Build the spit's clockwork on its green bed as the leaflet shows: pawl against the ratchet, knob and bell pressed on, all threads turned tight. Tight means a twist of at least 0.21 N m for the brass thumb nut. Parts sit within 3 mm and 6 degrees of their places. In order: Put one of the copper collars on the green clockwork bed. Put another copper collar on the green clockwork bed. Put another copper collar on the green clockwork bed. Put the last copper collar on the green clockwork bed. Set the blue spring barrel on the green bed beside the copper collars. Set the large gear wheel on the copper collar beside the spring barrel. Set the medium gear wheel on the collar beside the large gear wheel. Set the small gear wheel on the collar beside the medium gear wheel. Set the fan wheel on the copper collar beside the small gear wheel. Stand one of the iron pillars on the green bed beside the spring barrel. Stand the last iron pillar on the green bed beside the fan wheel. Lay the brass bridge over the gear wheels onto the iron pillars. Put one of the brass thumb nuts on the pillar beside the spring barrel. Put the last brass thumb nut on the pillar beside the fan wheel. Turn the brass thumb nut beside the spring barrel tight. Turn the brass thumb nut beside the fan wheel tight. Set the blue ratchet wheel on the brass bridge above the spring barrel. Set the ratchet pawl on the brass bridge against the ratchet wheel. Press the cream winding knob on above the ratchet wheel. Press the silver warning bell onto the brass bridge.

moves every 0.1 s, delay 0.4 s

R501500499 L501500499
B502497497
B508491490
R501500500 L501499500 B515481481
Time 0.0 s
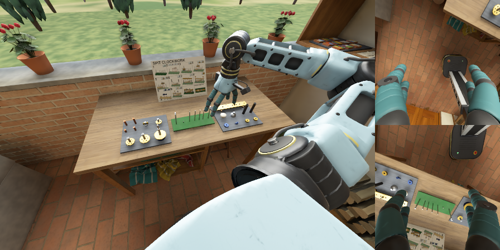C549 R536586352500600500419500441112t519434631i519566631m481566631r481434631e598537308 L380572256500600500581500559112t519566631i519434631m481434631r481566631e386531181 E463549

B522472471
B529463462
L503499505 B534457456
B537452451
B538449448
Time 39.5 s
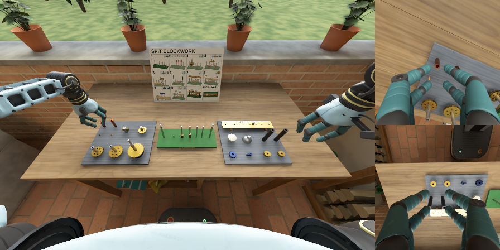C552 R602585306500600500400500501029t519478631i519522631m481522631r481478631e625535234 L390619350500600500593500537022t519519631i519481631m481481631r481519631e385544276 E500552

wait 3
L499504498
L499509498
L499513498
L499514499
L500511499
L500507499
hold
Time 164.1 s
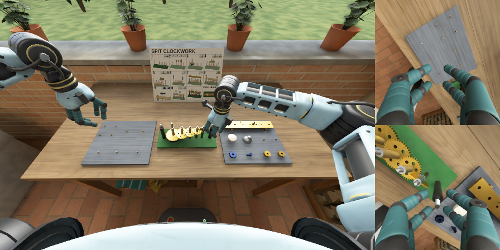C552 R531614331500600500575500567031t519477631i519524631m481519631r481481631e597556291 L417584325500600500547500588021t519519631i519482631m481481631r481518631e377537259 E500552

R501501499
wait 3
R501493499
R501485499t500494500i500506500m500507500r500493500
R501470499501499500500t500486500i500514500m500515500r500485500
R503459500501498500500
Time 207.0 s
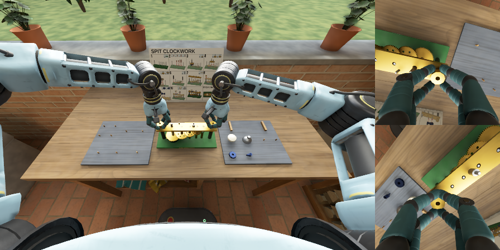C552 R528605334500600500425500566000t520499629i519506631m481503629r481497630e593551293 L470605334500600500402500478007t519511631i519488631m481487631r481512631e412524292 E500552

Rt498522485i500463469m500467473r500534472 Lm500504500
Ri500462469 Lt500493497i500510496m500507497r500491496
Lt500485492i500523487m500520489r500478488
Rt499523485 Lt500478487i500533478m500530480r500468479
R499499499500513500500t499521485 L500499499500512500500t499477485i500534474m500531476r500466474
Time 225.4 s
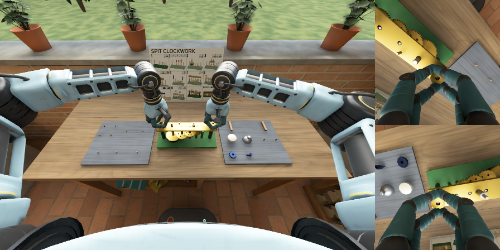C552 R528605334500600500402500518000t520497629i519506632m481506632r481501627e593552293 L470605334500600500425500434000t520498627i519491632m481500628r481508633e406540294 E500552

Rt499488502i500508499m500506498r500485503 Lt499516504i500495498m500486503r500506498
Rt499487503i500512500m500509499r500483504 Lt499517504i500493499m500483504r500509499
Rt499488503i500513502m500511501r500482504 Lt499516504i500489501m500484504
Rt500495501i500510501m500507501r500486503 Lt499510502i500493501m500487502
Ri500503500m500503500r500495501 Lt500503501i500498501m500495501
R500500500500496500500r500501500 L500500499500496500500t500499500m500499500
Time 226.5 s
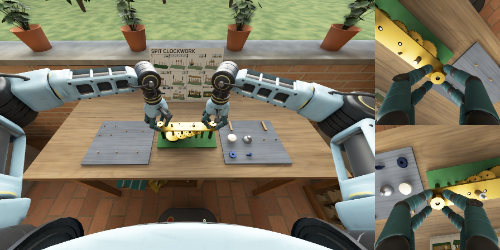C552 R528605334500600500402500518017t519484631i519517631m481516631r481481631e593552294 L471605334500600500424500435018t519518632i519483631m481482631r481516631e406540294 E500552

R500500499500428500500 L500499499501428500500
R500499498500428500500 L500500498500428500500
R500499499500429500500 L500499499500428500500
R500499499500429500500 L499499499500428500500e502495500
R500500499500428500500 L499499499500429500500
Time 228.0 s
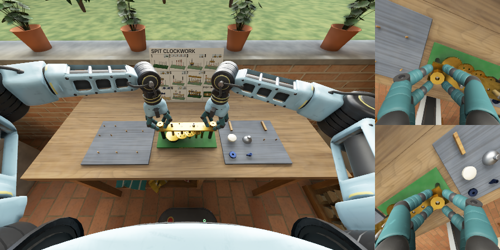C552 R528605334500600500589500455016t519484631i519516631m481517631r481483631e593552294 L471605334500600500591500541016t519516631i519484631m481484631r481516631e407535294 E500552

R501499499500428500500 L500499499500428501500
R501499499500428500500 L500499499500428500500
R500499499500428500500e499496501 L500499499500428500500
R500500499500429500500t500505500i500496500m500496500r500505500 L500500499500428500500t500495500i500506500m500505500r500496500
R500500499500429500500 L500500499500428500500
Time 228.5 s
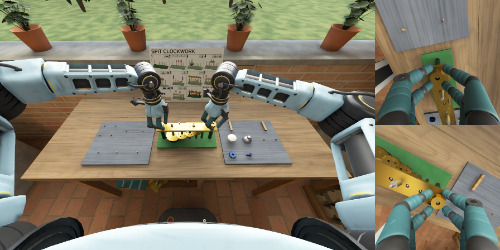C552 R528605334500600500590500544016t519484631i519516631m481517631r481483631e593552294 L471606334500600500522500598016t519516631i519484631m481484631r481516631e408532293 E500552

R500499499500428500500t500505500i500496500m500496500r500505500 L500499499500428500500t500495500i500506500m500505500r500496500e507490500
R500499499500428500500t500505500i500495500m500496500r500505500 L500499499500429500500t500495500i500506500m500505500r500496500
R500499499500436500500t500505500m500496500r500505500 L500499499500436500500t500495500i500506500m500505500r500496500
R500500499500474500500t500505500i500495500m500496500r500505500 L500500499500474500500i500500499m500505500r500496500
R500500499500518500500t500505500i500495500m500496500r500505500 L500499499500518500500t500501500m500500499r500496501
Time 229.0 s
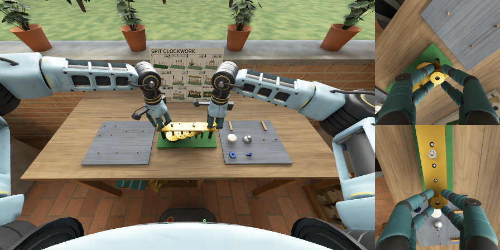C552 R528605334500600500498500600011t519487631i519514631m481514631r481486631e593551293 L471605334500600500421500561009t519513631i519487631m481487631r481514631e409529293 E500552

R500500499500551500500i500495500m500496500r500504500 L500500499500551500500m500499500r500495500
R500499499500566500500m500495500 L500500499500566500500t500499500i500501500m500501500r500499500
R500500499500570500500t500506497i500493497m500493497r500507497 L500500499500570500500t500488495i500516493m500516493r500485492
R500500499500571500500t500516491i500478487m500478488r500522487 L500500499500572500500t500478488i500530482m500530481r500472481e498509502
R500500499500572500500t500525484i500466475m500466475r500534474 L500500499500572500500t500474482i500537471m500537471r500463470
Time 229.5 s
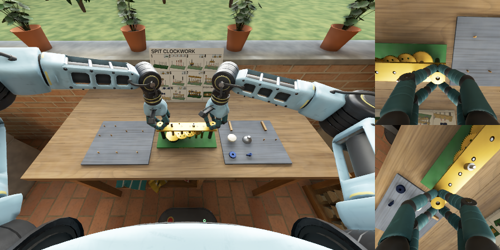C552 R528605334500600500437499578000t519493631i519509631m481510631r481492631e593551294 L471605334500600500400500499000t519508631i519492631m481492631r481509631e411526293 E500552

R500499499500572500500t499527482i500463470m500464471r500537470e499498501 L500499499500572500500t499476484i500536472m500534473r500465472
R500499499500572500500m500466473r500533473 L500498499500572500500t499480486i500534473m500531475
R500499499501572500500i500466472 L500499499500572500500
R500499499501572500500 L500499499500572500500e499504501
R500499499501572500500 L500499499500571500500
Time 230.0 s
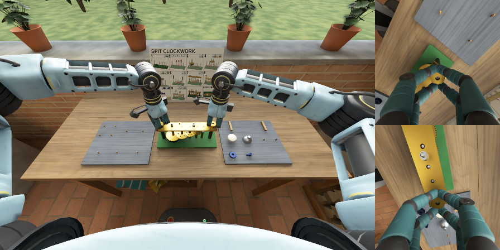C552 R528605334500600500534500594000t519495631i519506631m481505630r481498629e593552294 L471606334500600500448500585000t519501628i519495629m481498628r481505630e409530293 E500552

R500499499500572500500 L500499499501571500500t499481488
R501499499500572500500m500465472 L500499499501572500500t499482488r500465472
R501499499500572500500t499525483 L500499499500572499500i500536471
R501499498500572500500 L500499499500572500500
R501499498500572500500 L500499499500572500500e499506501
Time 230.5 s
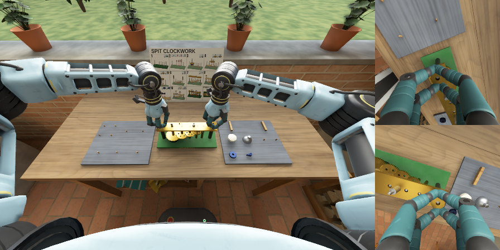C552 R528605334500600500598500519000t520497630i519505630m481506630r481499629e593551294 L471606334500600500546500589000t520499627i519494631m481500628r481506630e408533294 E500552

R501499498500572500500 L500499499500572500500
R500499498500572500500r500531474e499497501 L500499499500571500500i500538470m500527478
R500499498500572500500m500464471 L500499499500571500500
R500499498500572500500 L501499499500572500500e500504501
R500499498500571500500 L501499499500572500500
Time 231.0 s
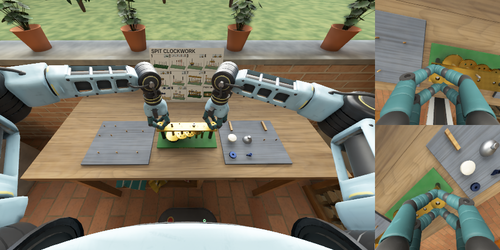C552 R528605334500600500567500426000t520497630i519504630m481506631r481500629e593552293 L471606334500600500600500506000t520499626i519492631m481501627r481507631e407536294 E500552

R500499498500571500500 L501499499500572500500r500462470
R500499497500572500500 L501499498500572500500
R500499497500572500500 L501499498500572500500
R499499497500572500500 L501499498500572500500e501503501
R499499498500572500500 L501499498500572500500
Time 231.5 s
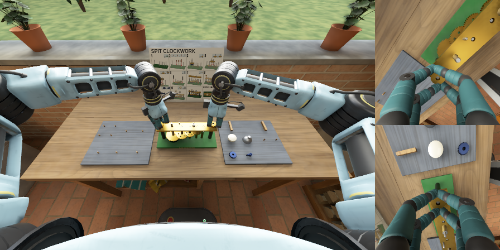C552 R528605334500600500481500402000t520496630i519505630m481507631r481501628e593551293 L470605334500600500565500424000t520499626i519492632m481502627r481509632e406538294 E500552

R499499498500568500500 L500499498500568500500
R499499498500549500500 L500499498499549500500
L500499498499527500500
Rm500461469 Lt499483489
hold
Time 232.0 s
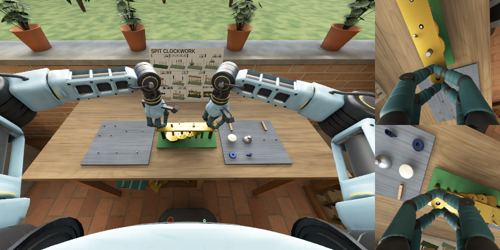C552 R528606334500600500403500476000t520496630i519505630m481508632r481501628e593552293 L470606334500600501459501409000t520499626i519492632m481502626r481509632e406540294 E500552

hold
hold
Rt499523485i500468475m500464472r500526479 Lt499485491i500535474m500524482r500464474
Rt499510493i500483489m500479486r500511492 Lt499497498i500520487m500509494r500479487
Rt499494500i500503499m500499497r500490502 Lt499511503i500500497m500490503r500499497
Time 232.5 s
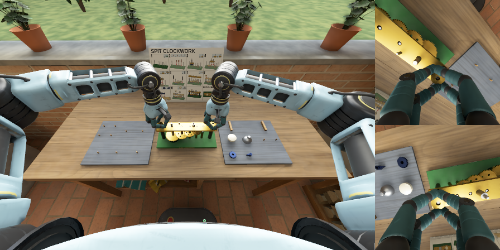C552 R528606334501600500402501519000t520496630i519505630m481509632r481502628e593552293 L470606334500600500424500434000t520499626i519492632m481502626r481509632e406541294 E500552

Rt499488501i500511501m500508500r500482504 Lt499517504i500493499m500482504r500507499
R499498498501500500500r500483504 Lt499516505i500491501m500483505
Ri500511502m500510502r500484503 Lt499512503i500490502m500484504r500509501
Ri500505500m500504500r500491501 Lt500505501i500495501m500489502r500504500
Ri500502500m500502500r500498500 Lt500501500i500498500m500496501r500501500
R500500500500488500500 L500500500500488500500t500499500m500501500
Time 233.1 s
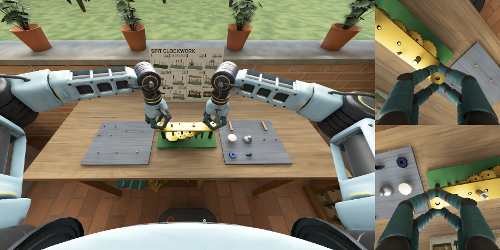C552 R528605334500600500402500518005t519488631i519510630m481510630r481492629e593552293 L471606334500600500424500434004t519510629i519490630m481493629r481511630e406541294 E500552

R500499499500466500500r500502500 L500499499501466500500
R500499499500446500500r500502500 L500499499501446500500t500499500e503495501
R500499498500434500500 L500499498500434500500
R500500499500430500500 L500499499500430500500
R500500499500428500500 L500499499500429500500
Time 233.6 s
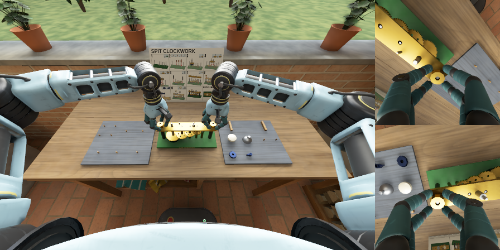C552 R528605334500600500401500512017t519484631i519517631m481516631r481482631e593552294 L471606334500600500429500429017t518517631i519483631m481482631r481516631e406541294 E500552

R500500499500428500500 L500499499500428500500
R500499499500428500500e499497501 L500500499500428500500e502495500
R500499499500428500500 L500500499500428500500
R500499499500428500500 L500499499500428500500
R500499499500429500500 L500499499500428500500
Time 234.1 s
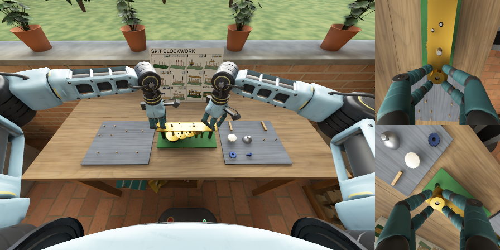C552 R528606334500600500432500427017t519484631i519517631m481516631r481484631e593552293 L471606334500600500515500401017t518516631i519483631m481483631r481516631e406539294 E500552

R500499499500429500500 L500499499500429500500e502494500
R500500499501428500500 L500499499500429500500
R500500499501428500500 L500499499500428501500
R500500498501428500500 L500499499500428501500
R500499499500429500500 L500500499500428500500e503493500
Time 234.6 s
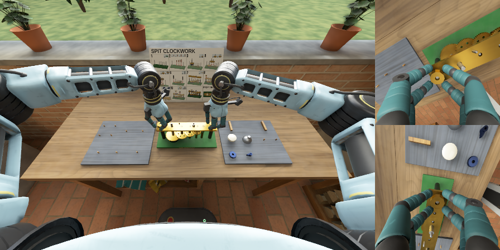C552 R528605334500600500518500402017t519484631i519517631m481516631r481484631e593551294 L471605334500600500588500453017t518516631i519483631m481483631r481516631e407537294 E500552

R500499499500429500500 L500500498501429500500
R500499499500428500500 L500499498500429500500
R500499499500428500500 L500499498500428500500
R500500499500428500500 L500499499500428500500
R500500499500428500500 L500499500500428500500e505492500
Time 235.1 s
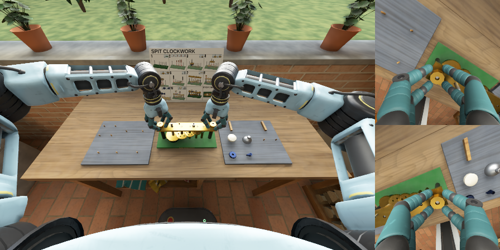C552 R528606334500600500596500474017t519484631i519517631m481516631r481484631e593552293 L471606334500600500580500560017t518516631i519483631m481483631r481516631e407535294 E500552

R500500499500428500500e501496500 L500500499500428500500
R501499499500428500500 L500500499500428500500
R501499499500429500500 L500499499500428500500
R500499499500429500500t500505500i500496500m500495500r500505500 L500499499500429500500t500495500i500505500m500506500r500496500
R500499499500429500500 L500499499500429500500
